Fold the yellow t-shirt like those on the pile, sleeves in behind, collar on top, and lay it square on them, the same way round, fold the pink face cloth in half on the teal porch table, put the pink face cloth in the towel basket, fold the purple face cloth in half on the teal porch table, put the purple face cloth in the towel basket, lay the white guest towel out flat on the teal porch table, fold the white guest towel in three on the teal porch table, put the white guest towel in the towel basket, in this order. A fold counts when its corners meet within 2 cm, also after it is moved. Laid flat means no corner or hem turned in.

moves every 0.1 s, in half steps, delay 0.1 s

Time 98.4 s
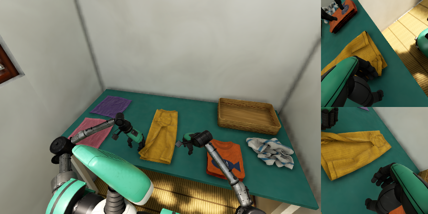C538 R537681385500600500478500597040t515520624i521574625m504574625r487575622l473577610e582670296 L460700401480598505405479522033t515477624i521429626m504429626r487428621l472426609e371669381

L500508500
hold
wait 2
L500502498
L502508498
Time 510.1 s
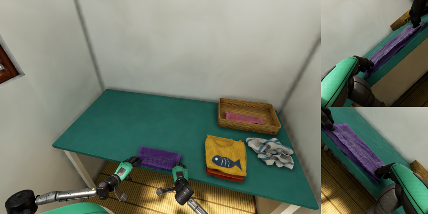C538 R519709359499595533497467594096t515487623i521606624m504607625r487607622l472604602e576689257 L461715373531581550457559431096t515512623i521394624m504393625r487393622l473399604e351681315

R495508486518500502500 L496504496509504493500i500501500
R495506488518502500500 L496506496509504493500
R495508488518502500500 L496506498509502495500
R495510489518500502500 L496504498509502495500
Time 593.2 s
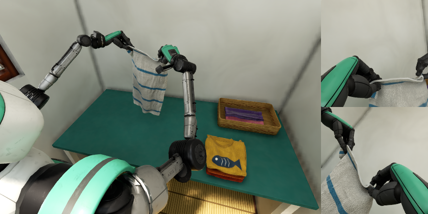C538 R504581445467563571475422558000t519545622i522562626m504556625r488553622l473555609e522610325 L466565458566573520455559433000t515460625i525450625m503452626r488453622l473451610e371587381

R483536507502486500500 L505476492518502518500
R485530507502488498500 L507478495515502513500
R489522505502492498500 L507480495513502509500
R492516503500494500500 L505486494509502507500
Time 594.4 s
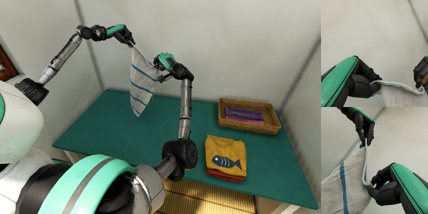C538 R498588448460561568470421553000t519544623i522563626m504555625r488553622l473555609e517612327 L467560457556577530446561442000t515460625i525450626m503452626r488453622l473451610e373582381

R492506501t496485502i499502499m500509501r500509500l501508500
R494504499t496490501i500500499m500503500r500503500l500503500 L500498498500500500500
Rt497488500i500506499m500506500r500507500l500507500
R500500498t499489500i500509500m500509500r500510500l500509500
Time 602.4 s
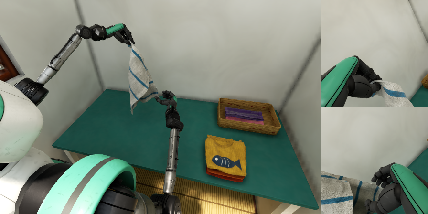C538 R502623429431501572572500569044t515518624i521576625m504576625r487577622l472578609e503645297 L467560457556577530446562442000t515460625i525450625m503452626r488453622l473451610e373582381

hold
hold
hold
hold
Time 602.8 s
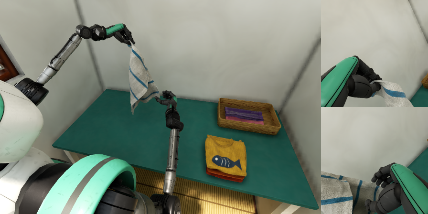C538 R502623429431501572572500569044t515518624i521576625m504576625r487577622l472578609e503645297 L467560457556577530446562442000t515460625i525450625m503452626r488453622l473451610e373582381

hold
hold
hold
hold
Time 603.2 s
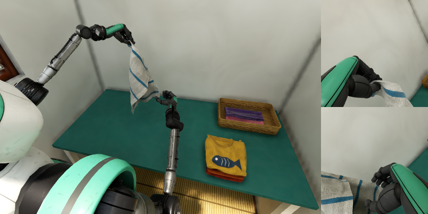C538 R502623429431501572572500569044t515518624i521576625m504576625r487577622l472578609e503645297 L467560457556577530446562442000t515460625i525450625m503452626r488453622l473451610e373582381

hold
hold
hold
hold
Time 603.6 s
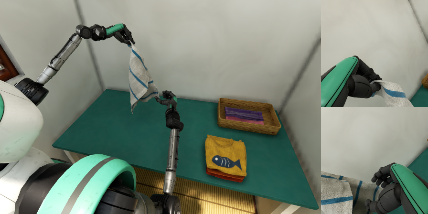C538 R502623429431501572572500569044t515518624i521576625m504576625r487577622l472578609e503645297 L467560457556577530446562442000t515460625i525450625m503452626r488453622l473451610e373582381

hold
hold
hold
hold
hold
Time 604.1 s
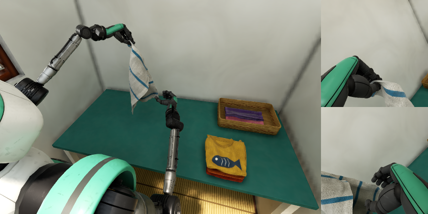C538 R502623429431501572572500569044t515518624i521576625m504576625r487577622l472578609e503645297 L467560457556577530446562442000t515460625i525450625m503452626r488453622l473451610e373582381

hold
hold
hold
hold
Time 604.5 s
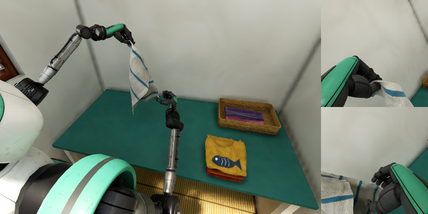C538 R502623429431501572572500569044t515518624i521576625m504576625r487577622l472578609e503645297 L467560457556577530446562442000t515460625i525450625m503452626r488453622l473451610e373582381

R500498498500496500500 L498500496500502500500
R502498496500492500500 L499502492500506500500
R507498495500488500500 L497506488500510500500
R509498495500486500500 L497506486500514500500
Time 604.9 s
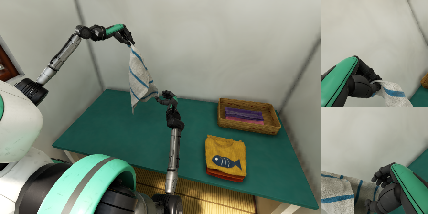C538 R502623429428500569569500572044t515518624i521576625m504576625r487577622l472578609e508643297 L467560456557577528445562444000t515460625i525450625m503452626r488453622l473451610e372583381

R511498493500484500500e538482499 L496508482500518500500
R511496491500480500500 L496510478500520500500
R511496491500478500500 L494510477500522500500
R509492491500478500500 L494508477500522500500
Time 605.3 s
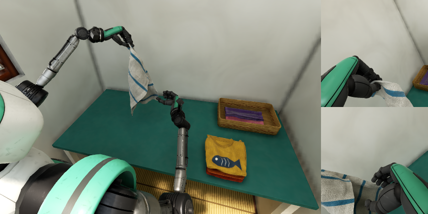C538 R504622427419501559559500581044t515518624i521576625m504576625r487577622l472578609e514640298 L467563451560577520438562452000t515460625i525451625m503452626r488453622l473451610e371586381

R507496491500478500500 L494510477498522500500
R505496490500478500500 L496510478498522500500
R503494490500478500500 L496510476500522500500
R503494490500478500500 L496510476500520500500
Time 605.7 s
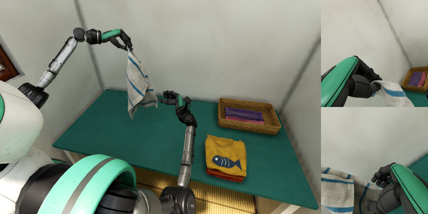C538 R505621424411500545545500589044t515518624i521576625m504576625r487577622l472578609e515637301 L466565446563577510431562462000t515460625i525451625m503452626r488453622l473451610e371588381

R503496490500478500500 L496510476500520500500
R501494490500478500500 L496508478500522500500
R499494490500480500500 L496510478500522500500
R499496492500482500500 L498510478500522500500
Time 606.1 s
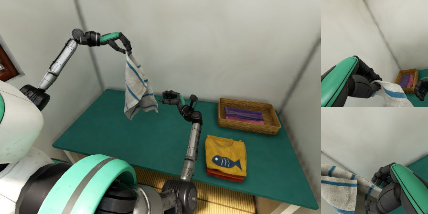C538 R505620422405500530530500595044t515518624i521576625m504576625r487577622l472578609e517634306 L465567441564577500426562474000t515460625i525451625m503452626r488453622l473451610e372590381

R497496492500482500500 L498508480500522500500
R495496491500482500500 L498508482498522502500
R495496491500482498500 L496508480498522502500
R493496491500484498500 L496508480500522500500
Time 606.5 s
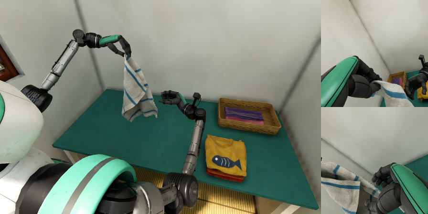C538 R504620420401500517517500599044t515518624i521576625m504576625r487577622l472578609e518630310 L464569436563577490422561486000t515460625i525451625m503452626r488453622l473451610e375589381

R491496491500484500500 L498508482500522500500
R491496491500482500500 L498508480500522500500
R491496491500482500500 L498508480500522500500
R491496491500484500500 L498508480500522500500
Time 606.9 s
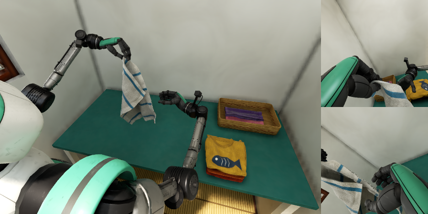C538 R502619417400500504504500600044t515518624i521576625m504576625r487577622l472578609e518627314 L464571431561577480421562499000t515460625i525451625m503452626r488453622l473451610e379588381

R489496491500484500500 L498508480500522500500
R487494489500482500500 L498508482500522500500
R485496489500482500500 L498508480500522500500
R485496491500484500500 L498508480500522502500
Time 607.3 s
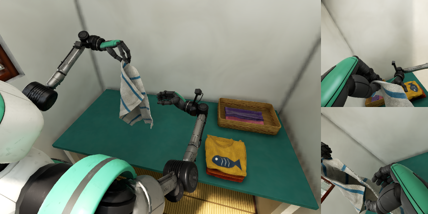C538 R500618415400500491491500600044t515518624i521576625m504576625r487577622l472578609e518624318 L463573427557577470423562512000t515460625i525451625m503452626r488453622l473451610e383585380

R487496491500486500500 L498506482500520502500
R489494493500488498500 L499504486500516500500
R491498493500490498500 L499504488500512500500
R492498495500492500500 L499502492500508500500
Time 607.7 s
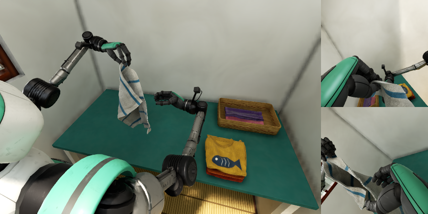C538 R497617412402500481481500598044t515518624i521576625m504576625r487577622l472578609e517621320 L463574423552577462425562523000t515460625i525451625m503452626r488453622l473451610e387581380

L498502496
L500500498500502500500
hold
hold
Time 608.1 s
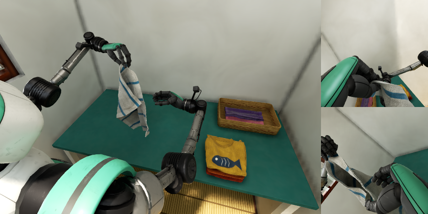C538 R496617412402500479479500598044t515518624i521576625m504576625r487577622l472578609e517621321 L462575423551577461425562524000t515460625i525451625m503452626r488453622l473451610e388580380

hold
hold
hold
hold
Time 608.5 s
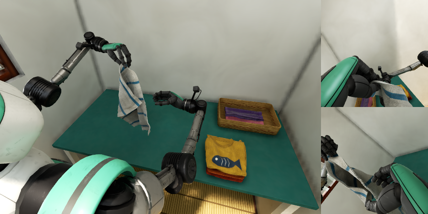C538 R496617412402500479479500598044t515518624i521576625m504576625r487577622l472578609e517621321 L463575422551577461425562524000t515460625i525451625m503452626r488453622l473451610e388580380

hold
hold
hold
hold
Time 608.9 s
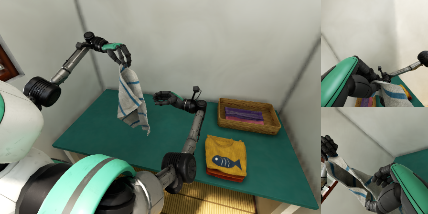C538 R496617412402500479479500598044t515518624i521576625m504576625r487577622l472578609e517621321 L463575423551577461425562524000t515460625i525451625m503452626r488453622l473451610e388580380

hold
hold
hold
hold
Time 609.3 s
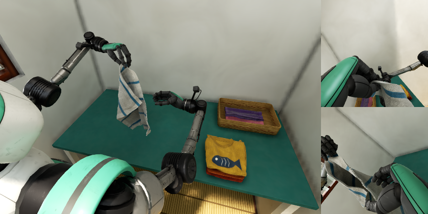C538 R496617412402500479479500598044t515518624i521576625m504576625r487577622l472578609e517621321 L463575423551577461425562524000t515460625i525451625m503452626r488453622l473451610e388580380

hold
hold
hold
hold
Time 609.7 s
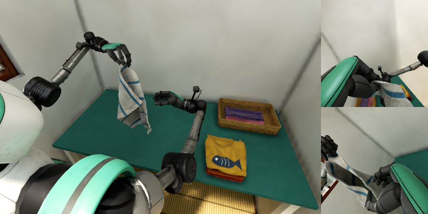C538 R496617412402500479479500598044t515518624i521576625m504576625r487577622l472578609e517621321 L463575423551577461425562524000t515460625i525451625m503452626r488453622l473451610e388580380

hold
hold
hold
hold
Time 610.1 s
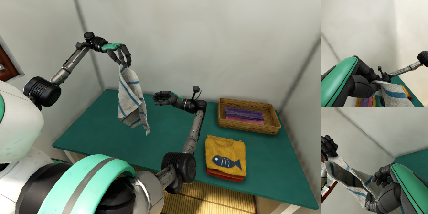C538 R496617412402500479479500598044t515518624i521576625m504576625r487577622l472578609e517621321 L463575423551577461425562524000t515460625i525451625m503452626r488453622l473451610e388580380

hold
hold
hold
hold
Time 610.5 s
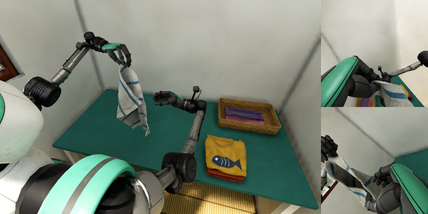C538 R496617412402500479479500598044t515518624i521576625m504576625r487577622l472578609e517621321 L463575423551577461425562524000t515460625i525451625m503452626r488453622l473451610e388580380

hold
hold
hold
hold
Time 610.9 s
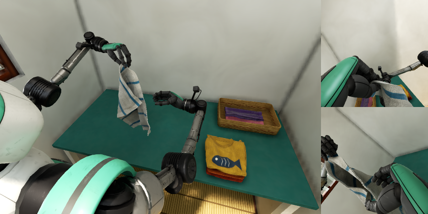C538 R496617412402500479479500598044t515518624i521576625m504576625r487577622l472578609e517621321 L463575423551577461425562524000t515460625i525451625m503452626r488453622l473451610e388580380

hold
hold
hold
R496496500t500502500r500496500l500496500
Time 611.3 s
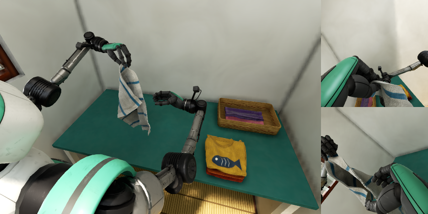C538 R496617412402500479479500598044t515518624i521576625m504576625r487577622l472578609e517621321 L463575423551577461425562524000t515460625i525451625m503452626r488453622l473451610e388580380

R494490499t501508499i500497500m500498500
R492484499t500503500i500498500r500498500l500499500
R492480499t500504500i500498500r500499500l500499500
R490476499t501512498i500493499m500496499
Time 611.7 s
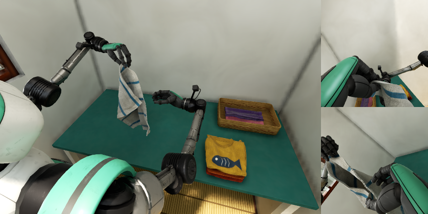C538 R495615412402500479479500598037t515522624i521574625m504575625r487573622l472576609e517621321 L463575423551577461425562524000t515460625i525451625m503452626r488453622l473451610e388580380

R486472501t500502500i500499500m500499500
R484472501t500496500m500499500
R484472499
R482474498
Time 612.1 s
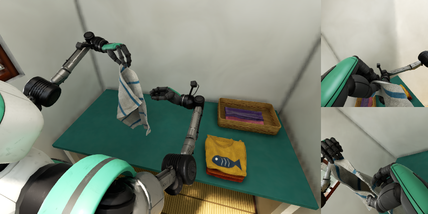C538 R492609412402500479479500598034t515524624i521572625m504573625r487573622l472575609e517622320 L463575423551577461425562524000t515460625i525451625m503452626r488453622l473451610e388580380

R480474498t500499500r500499500l500499500
R476478498t500505500i500498500m500499500
R472482495t500501500i500499500e503504492
R470486493t500505500i500497500m500498500e501508490
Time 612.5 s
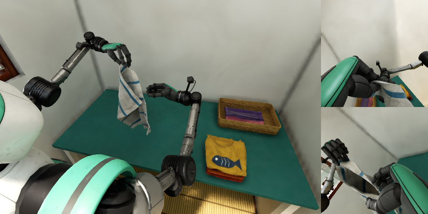C538 R488604412402500479479500598033t515524624i521572625m504572625r488572622l472574609e517623319 L463575423551577461425562524000t515460625i525451625m503452626r488453622l473451610e388580380

R472486493t500498500i500499500m500499500
R470492493i500501500
R468494493i500501500
R468496493
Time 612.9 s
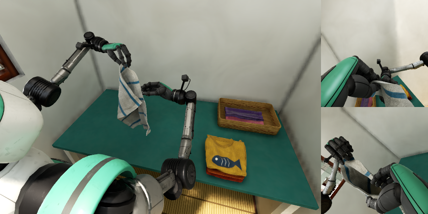C538 R482602411402500479479500598033t515523624i521571625m504571625r488572622l472574609e516626317 L463575422551577461425562524000t515460625i525451625m503452626r488453622l473451610e388580380

R471498491
R471500491
R468500493
R468500493
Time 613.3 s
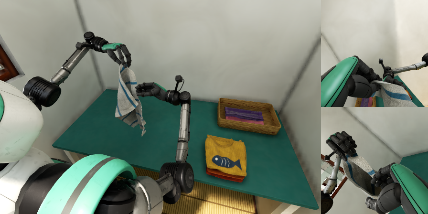C538 R475602409402500479479500598034t515522624i521571625m504571625r488572622l472574609e514629315 L463575423551577461425562524000t515460625i525451625m503452626r488453622l473451610e388580380

R468500493
R472500493
R476500494
R482498494
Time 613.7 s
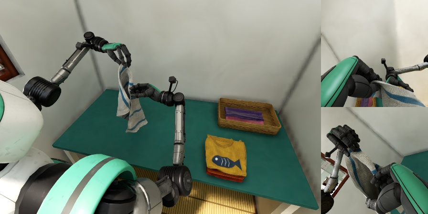C538 R469602408402500479479500598034t515522624i521571625m504571625r488572622l472574609e513631314 L462575423551577461425562524000t515460625i525451625m503452626r488453622l473451610e388580380

R488498497
R494500497
hold
hold
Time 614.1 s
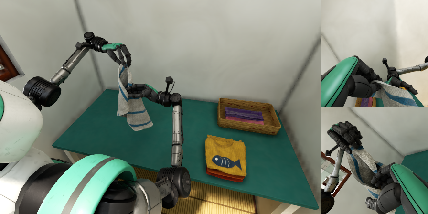C538 R467602407402500479479500598034t515522624i521571625m504571625r488572622l472574609e512631314 L463575423551577461425562524000t515460625i525451625m503452626r488453622l473451610e388580380

hold
R500498500
hold
hold
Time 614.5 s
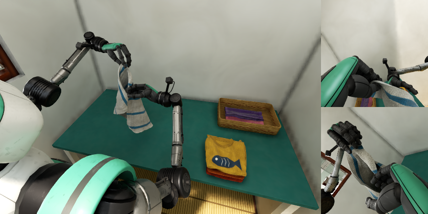C538 R467602407402500479479500598034t515522624i521571625m504571625r488572622l472574609e512631314 L463575423551577461425562524000t515460625i525451625m503452626r488453622l473451610e388580380

hold
hold
hold
hold
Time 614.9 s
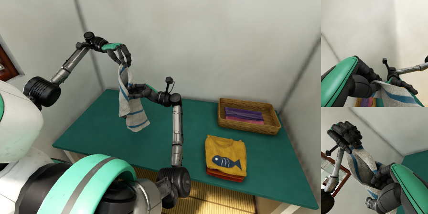C538 R467602407402500479479500598034t515522624i521571625m504571625r488572622l472574609e512631314 L463575423551577461425562524000t515460625i525451625m503452626r488453622l473451610e388580380

hold
hold
hold
hold
